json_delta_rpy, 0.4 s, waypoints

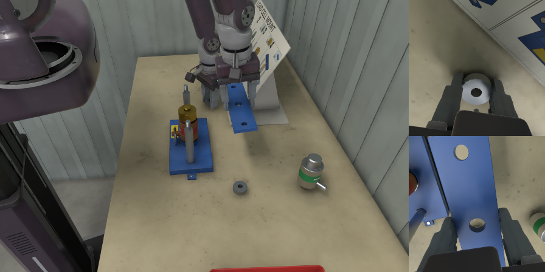R 448 -96 183, 9 -2 -100, 95 -28 9, 54. L 471 155 19, 0 0 -100, 23 -97 0, 35. Base. Camera 158 -638 618, 25 70 -67, 93 -36 -2

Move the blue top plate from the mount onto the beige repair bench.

{"right": {"position": {"x": -0.2, "y": 6.6, "z": -117.0}, "rotation": {"roll": 2.1, "pitch": 5.1, "yaw": 0.1}, "grip": 0.39}, "left": {"position": {"x": -1.6, "y": 0.4, "z": 2.6}, "rotation": {"roll": 0.0, "pitch": -0.1, "yaw": 0.0}, "grip": 0.27}, "base": {"forward": 0.0, "left": 0.1, "turn_left": 0.0}}
